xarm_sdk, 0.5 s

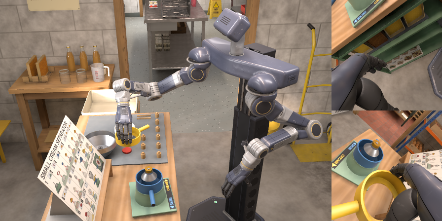R 522 -173 226, 2 4 -100, 43 90 4, 96, tips 15 -16 120, 21 113 120, 4 112 122, -12 109 120, -29 104 102. L 204 253 50, -23 7 -97, -89 39 23, 96, tips 15 12 123, 21 -106 124, 4 -106 125, -13 -107 121, -28 -104 102. Base. Camera 1064 1043 1093, -46 -74 -49, -84 54 -2
right.set_servo_cartesian([522.1, -172.6, 226.0, 177.5, 0.1, 154.7])
right.set_gripper_position(850)
right.move_thumb(15.0, -15.9, 120.0)
right.move_index(21.2, 112.6, 119.9)
right.move_middle(4.0, 112.0, 122.3)
right.move_ring(-12.3, 109.0, 120.2)
right.move_little(-28.6, 104.0, 102.0)
left.set_servo_cartesian([204.3, 252.8, 50.4, 166.5, -1.7, -113.5])
left.set_gripper_position(850)
left.move_thumb(15.0, 12.1, 123.1)
left.move_index(21.1, -105.7, 124.2)
left.move_middle(4.0, -106.2, 125.3)
left.move_ring(-12.8, -106.7, 121.2)
left.move_little(-28.1, -104.4, 102.2)
base.move(0.0, 0.0, 0.0)

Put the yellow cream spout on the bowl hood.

right.set_servo_cartesian([532.5, -30.1, 235.8, 177.3, -0.1, 189.6])
right.move_thumb(13.0, -9.9, 121.0)
right.move_index(20.3, 103.8, 122.8)
right.move_middle(4.6, 105.7, 123.4)
right.move_ring(-12.4, 106.2, 121.3)
right.move_little(-28.6, 104.1, 102.0)
left.set_servo_cartesian([204.3, 253.1, 50.3, 166.5, -1.7, -113.4])
left.move_ring(-12.7, -106.7, 121.2)
base.move(0.1, 0.0, 0.0)
